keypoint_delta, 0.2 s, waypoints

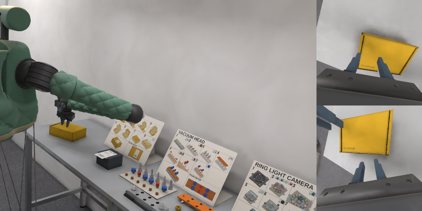R -569 725 2061, -15 89 43, 95 25 -17, 28. L -636 724 2228, 4 100 -2, 89 -5 -44, 49. Base. Camera 1704, 3 25 97, 99 -11 0

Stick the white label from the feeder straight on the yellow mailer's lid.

R534490487506513480519499501 L438460496510491496543502480 B500500499
